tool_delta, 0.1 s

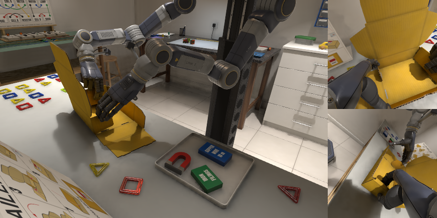R -281 367 803, -13 98 -13, 62 -2 -78, 19, tips 14 35 122, 22 70 124, 6 69 124, -10 43 57, -22 42 51. L -149 332 637, -20 90 38, 75 -11 66, 96, tips 15 24 116, 21 -119 115, 4 -120 116, -12 -122 112, -28 -117 92. Base. Camera 1209, 1 47 88, 100 -3 0

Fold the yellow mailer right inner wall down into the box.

R500504497504501500499t500502499i500501500m500501500r500500500l500500500 L496498505496491500500t500495502i500503502m500501501r500500500l500499499 B500500500
